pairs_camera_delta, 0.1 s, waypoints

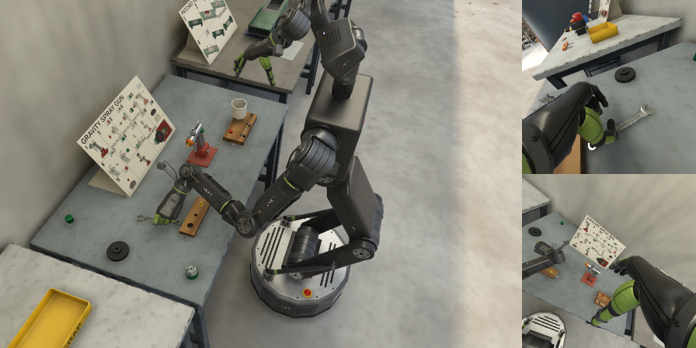R -20 -302 1216, -6 64 77, -95 -27 16, 96, tips 15 -12 123, 21 106 124, 4 106 125, -13 107 122, -28 104 102. L -379 166 1442, -44 57 70, 28 -65 71, 16, tips 17 -25 106, 17 -68 108, 7 -43 74, -10 -40 66, -21 -39 59. Base. Camera 2042, 6 -64 -77

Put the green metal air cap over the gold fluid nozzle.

R: position x=+0 y=+0 z=+0 rotation rx=+0.0 ry=-0.1 rz=+0.1 | L: position x=+21 y=+10 z=-20 rotation rx=-1.4 ry=+4.6 rz=+3.3 grip=+7 thumb thumb_x=-1 thumb_y=+5 thumb_z=+0 index index_x=-1 index_y=-5 index_z=+0 middle middle_x=+0 middle_y=+0 middle_z=+0 ring ring_x=+0 ring_y=+0 ring_z=+0 little little_x=+0 little_y=+0 little_z=+0 | base forward=+0 left=+0 turn_left=+0.0
